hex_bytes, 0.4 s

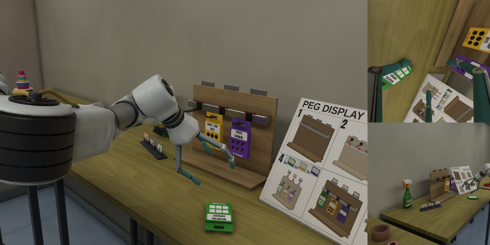R 86 365 835, 52 76 39, 67 -64 37, 108, tips 0 -60 199, 52 30 200, -52 30 200. Base. Camera 485, 0 27 96, 100 -1 0

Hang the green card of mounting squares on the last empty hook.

5EE70B86EB9A759898615800800800800800800800800800800800800
